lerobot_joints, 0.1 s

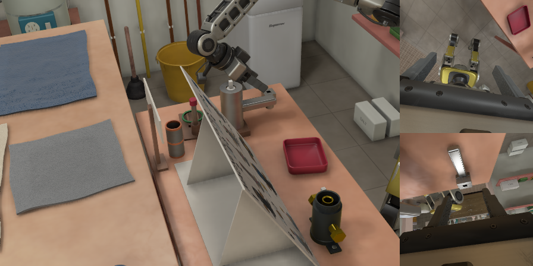R joints -43 112 10 79 131 -104 19, 267 -478 65, -62 34 -71, -48 -88 0, 60. L joints 148 17 -97 94 -34 98 -103, 278 17 364, 0 0 -100, 0 -100 0, 110. Torso joints 378. Base. Camera 1273 350 855, -55 -59 -59, -69 72 -8
{"right_j1.pos": -42.5, "right_j2.pos": 112.2, "right_j3.pos": 10.2, "right_j4.pos": 78.5, "right_j5.pos": 130.9, "right_j6.pos": -103.8, "right_j7.pos": 18.9, "right_grip.pos": 55, "left_j1.pos": 148.5, "left_j2.pos": 17.0, "left_j3.pos": -96.9, "left_j4.pos": 93.6, "left_j5.pos": -33.7, "left_j6.pos": 97.7, "left_j7.pos": -103.0, "left_grip.pos": 100, "t1.pos": 377.6, "forward.pos": 0.0, "left.pos": 0.0, "turn_left.pos": 0.0}

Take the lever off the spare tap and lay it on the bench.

{"right_j1.pos": -42.9, "right_j2.pos": 110.3, "right_j3.pos": 9.3, "right_j4.pos": 81.6, "right_j5.pos": 129.5, "right_j6.pos": -100.8, "right_j7.pos": 20.2, "right_grip.pos": 55, "left_j1.pos": 148.5, "left_j2.pos": 17.0, "left_j3.pos": -96.9, "left_j4.pos": 93.6, "left_j5.pos": -33.7, "left_j6.pos": 97.7, "left_j7.pos": -103.0, "left_grip.pos": 100, "t1.pos": 377.6, "forward.pos": 0.0, "left.pos": 0.0, "turn_left.pos": 0.0}
